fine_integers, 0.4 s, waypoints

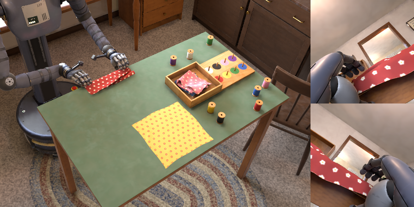R 454 74 -14, 93 12 -34, 34 5 94, 66, tips 15 6 124, 21 87 125, 4 87 125, -12 88 121, -27 86 110. L 456 276 -14, 93 -14 -34, -34 5 -94, 66, tips 15 -6 125, 21 -87 126, 4 -87 125, -12 -88 122, -27 -86 110. Base. Camera 1648 -442 1310, -51 42 -75, 59 80 4
45448,7392,-1435,13771,15767,11008,6605,1475,633,12445,2119,8746,12540,410,8729,12545,-1220,8777,12129,-2657,8591,11007,45585,27637,-1403,-13753,15863,-11106,6623,1478,-590,12457,2100,-8695,12550,374,-8731,12503,-1238,-8773,12162,-2696,-8636,10998,0,0,0

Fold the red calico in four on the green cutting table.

45432,7418,-608,13776,15773,11007,5931,1475,933,12445,2119,8446,12540,410,8429,12545,-1219,8343,12127,-2757,8691,10907,45601,27725,-599,-13749,15856,-11102,5941,1480,-939,12458,2100,-8366,12550,374,-8400,12503,-1238,-8445,12163,-2796,-8736,10898,-9,1,0
